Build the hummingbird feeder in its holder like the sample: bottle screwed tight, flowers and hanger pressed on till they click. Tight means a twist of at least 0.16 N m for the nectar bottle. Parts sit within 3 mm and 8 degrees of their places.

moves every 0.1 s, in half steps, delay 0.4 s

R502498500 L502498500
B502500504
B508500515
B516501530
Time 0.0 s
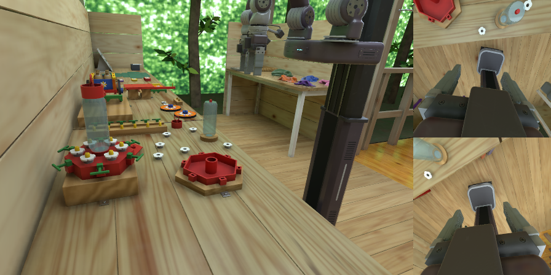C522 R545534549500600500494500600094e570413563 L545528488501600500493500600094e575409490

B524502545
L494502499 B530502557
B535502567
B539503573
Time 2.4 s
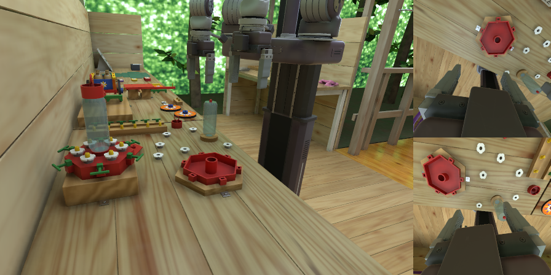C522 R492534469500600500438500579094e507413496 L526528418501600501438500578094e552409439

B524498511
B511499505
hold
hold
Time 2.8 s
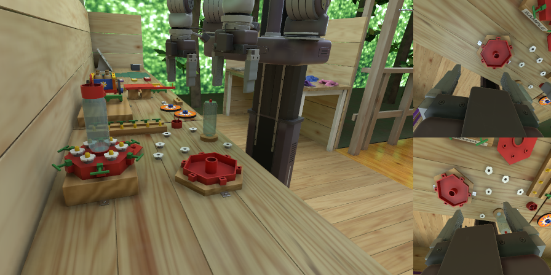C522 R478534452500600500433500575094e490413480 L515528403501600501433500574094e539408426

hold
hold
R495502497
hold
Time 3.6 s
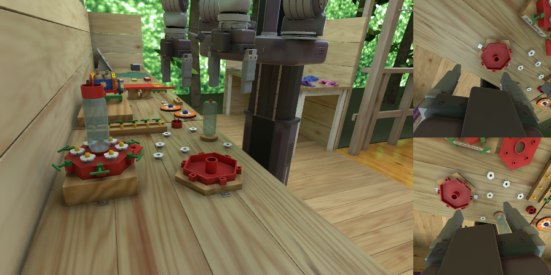C522 R475534448500600500432500574094e486413475 L513528400501600501432500573094e536409422

R499520501e499522499 L500520500e499522499
R499536501e499538499 L499536501e499538499
R501548501e499548496 L500548503e497548497
R501554501e498552494 L503554503e495552494
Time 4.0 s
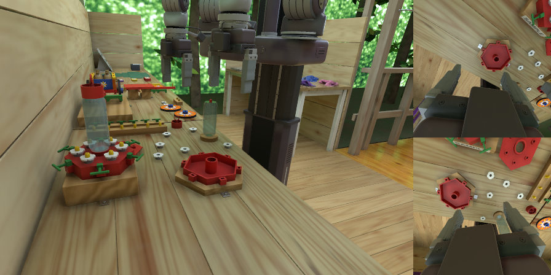C522 R476534449500600500432500574094e486413475 L514528401501600501432500573094e536409422

R503548503e499548496 L503548503e497548497
R501542501e500544500 L501542501e500544500
R501540501e500544500 L500540503e501544501
R500536503e501540504 L501536501e503540503
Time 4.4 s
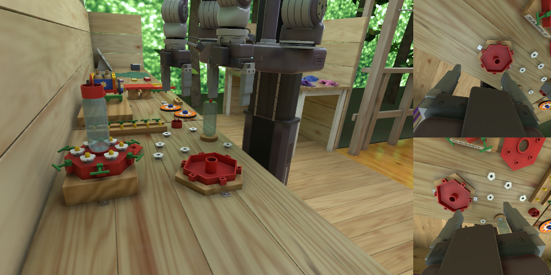C522 R475543448500600500432500574094e485420474 L513537401501600501432500573094e535415421

R500522503e502528509 L501520501e507528507
hold
L500498503
hold
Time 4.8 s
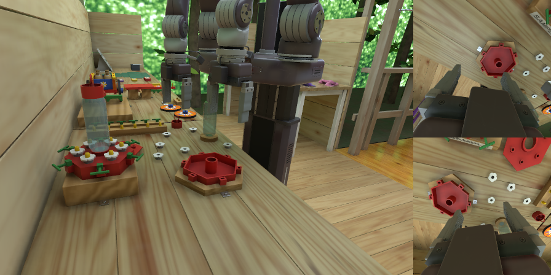C522 R475552448500600500432500574094e485430474 L514547401501600501432500573094e535425421

R501500501
hold
R496498504500500500474 L504492502
R484498506 L508478501500498500500
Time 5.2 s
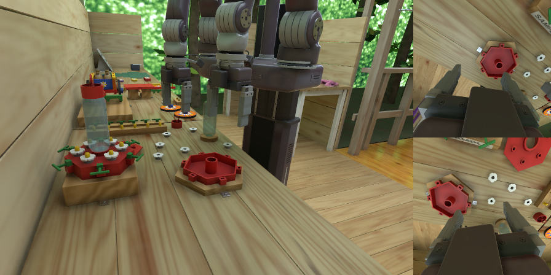C522 R475554448500600500432500574094e486433475 L513548401501600501432500573094e536429422

R467506511 L526466496500492500500
R445524517 L550462487500486500500
R428542521 L574466477500480500500
R416554523 L591476470500476500500
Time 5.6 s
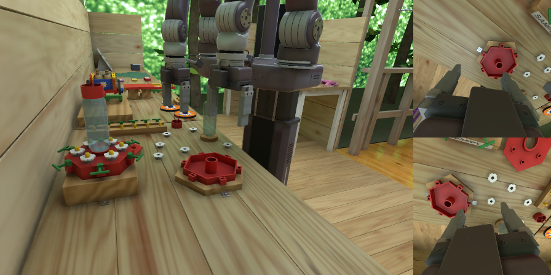C522 R474554449500600500432500574069e485433475 L514547400501600501432500573094e536428422

R409560524 L603486468499472499500
R409562524 L607494470499468499500
R408562526 L607496470499466499500
R408562526 L608498468500466497500
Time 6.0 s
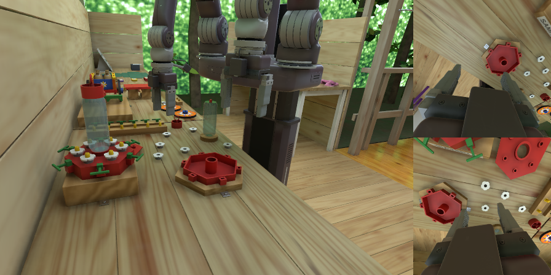C522 R462560452501600500432501574068e477437475 L525540397500600501424499565094e545423424

R408562526 L608500468499468496500
R408564526 L610500467499468496500
R414562523 L601498469499472499500
R425558521 L592498474499478499500
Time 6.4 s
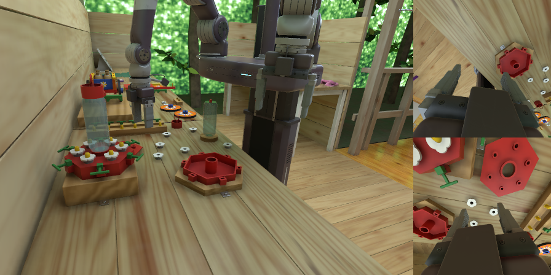C522 R443573456501600500432501574068e461449475 L546539390499600501411499546094e557421423

R442552516 L575500479499484496500
R467542511 L556500485
R487526506 L533500492499496499500
R497510503 L516498497
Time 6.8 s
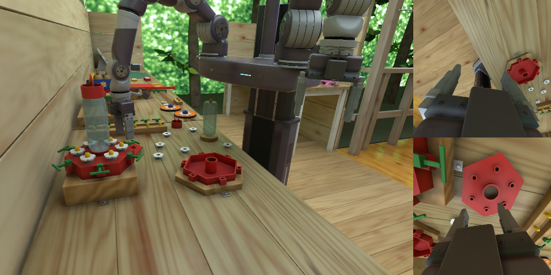C522 R425586461501600500432501574068e448464478 L567539384498600500404498527094e567421419

hold
hold
hold
hold
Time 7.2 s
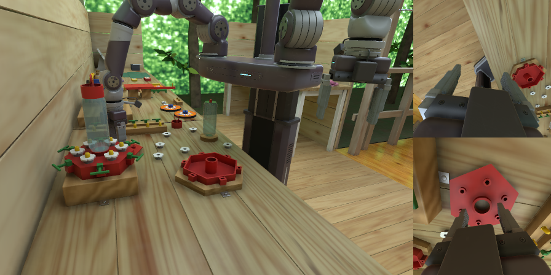C522 R419594462500600500432500574068e443473480 L576539381499600500402499521094e573422417

hold
R500498503 L501498504
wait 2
R501498501
hold
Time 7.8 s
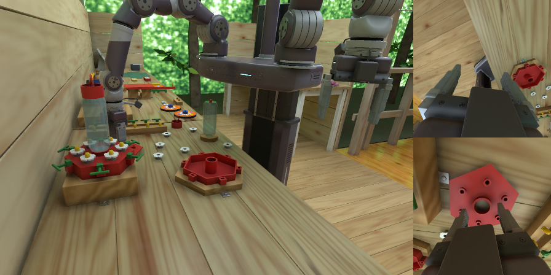C522 R419594462500600500432500574068e443474480 L576539380500600500402500521094e573422417

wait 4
R500510500
R499520499
R499526499
R497522500
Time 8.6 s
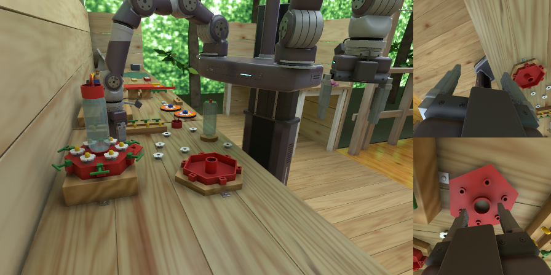C522 R419594462500600500432500574068e443473480 L576539381500600500402500521094e573422417

R499512501
hold
R501500501
R501498501500500500460
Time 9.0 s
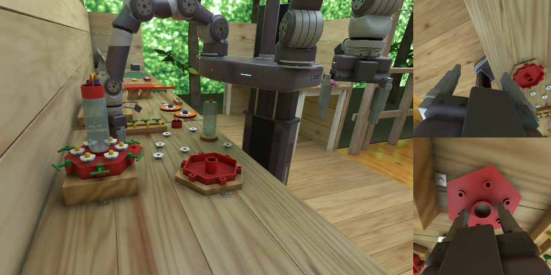C522 R418598462500600500432500574068e442477479 L576539381500600500402500521094e573422417

R501498501500500500460
R501498501500500500460
R501498501500500500490
R501498501500500500490
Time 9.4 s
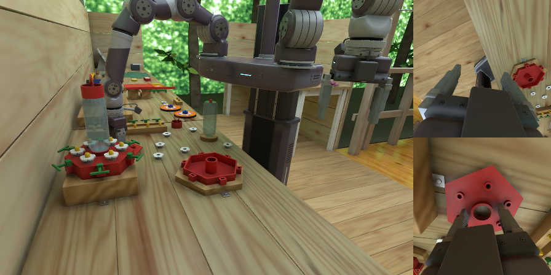C522 R418599462500600500432500574066e442479479 L576539381500600500402500521094e573422417

R501498501500500500490
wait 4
R499488501
R499476501
R500462503
R501450501
R501434501
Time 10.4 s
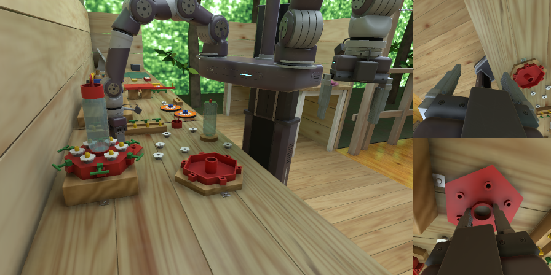C522 R418599462500600500432500574049e442479479 L576539381500600500402500521094e573422417

R501422501
R506406500
R510394496
R522388491
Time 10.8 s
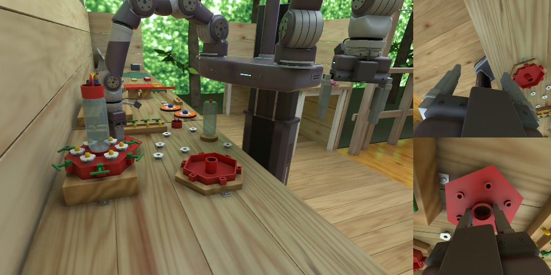C522 R418593462500600500432500574049e443473480 L576539381500600500402500521094e573422417

R536392487
R555404478
R573422470
R589446464
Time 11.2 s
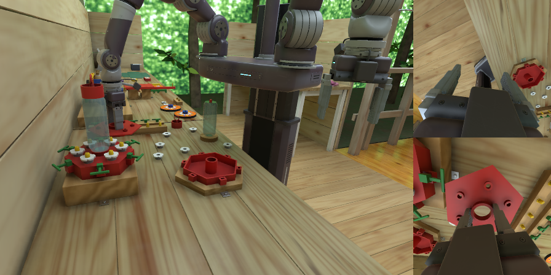C522 R419574461500600500432500574049e448457482 L576539381500600500402500521094e573422417

R600466459
R606482457499502499500
R607492455
R607498455
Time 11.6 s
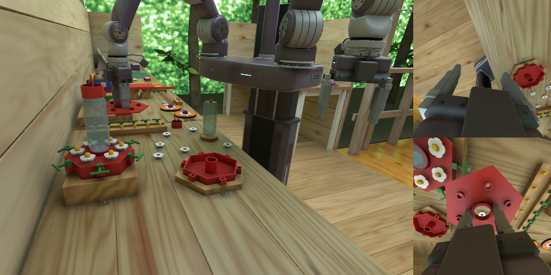C522 R429554457499600500432500574049e460440484 L576539381500600500402500521094e573422417

R607500455
R607500455
R607500455
R607500455
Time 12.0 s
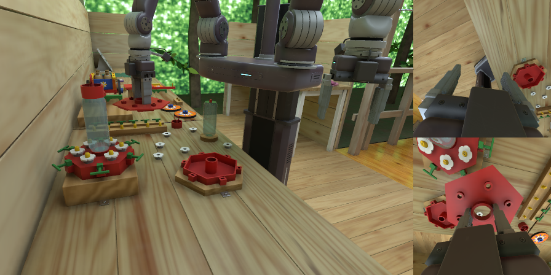C522 R450550448499600500433499574049e473434479 L576539381500600500402500521094e573422417

R607502455
R606510457
R603520457
R593540463
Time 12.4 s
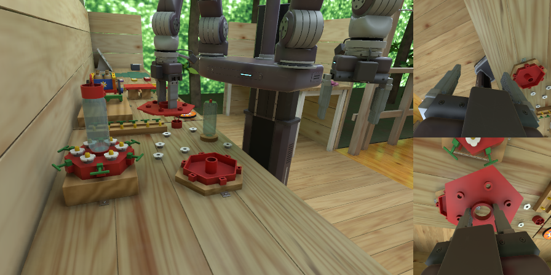C522 R472550439499600500433499574049e486434473 L577539381500600500402500521094e573422417

R577558469
R552580480499502499500 L500498503
R530594489
R514600498
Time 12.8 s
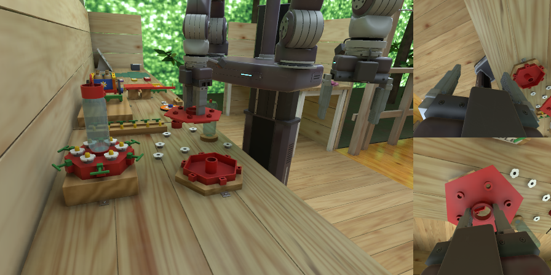C522 R494552429499600500433499574049e498437467 L577539381500600500402500521094e573422417

R504592502
R501570501
R500546503
R500522503
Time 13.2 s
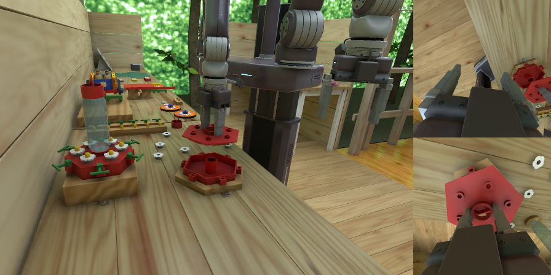C522 R506568424500600501434499575049e505449458 L577539381500600500402500521094e573422417

hold
hold
hold
hold
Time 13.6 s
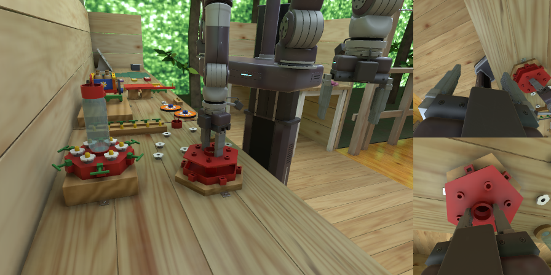C522 R506583424500600500434500575049e505461452 L577539381500600500402500521094e573422417

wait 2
R500508503
R501516504500498500500
R501520504
R501516501
R501510501
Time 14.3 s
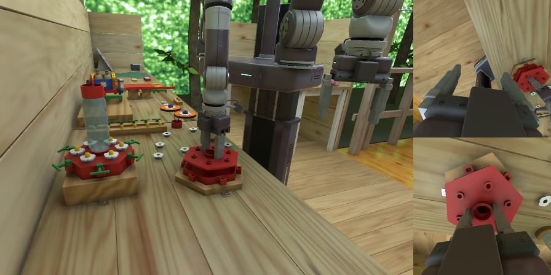C522 R506584424500600500434500575049e505462452 L577539381500600500402500521094e573422417

R500502503
hold
hold
hold
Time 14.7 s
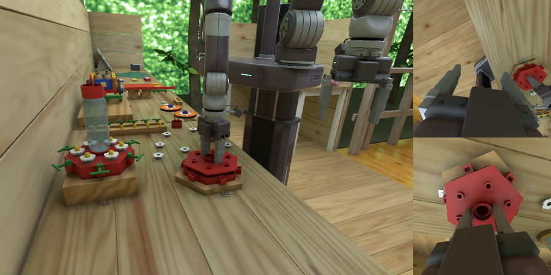C522 R506588424500600500433500574049e505466450 L577539381500600500402500521094e573422417

hold
R500508503
R500518503
R500514503
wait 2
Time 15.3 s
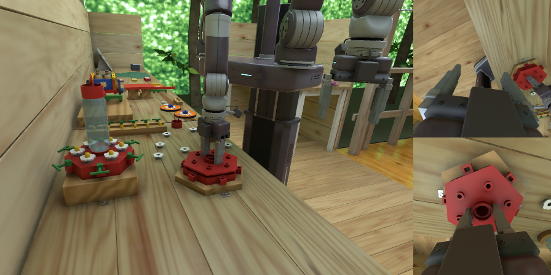C522 R506588424500600500433500574049e505466450 L577539381500600500402500521094e573422417

R500502503500500500512
hold
hold
R500500503
R500494503
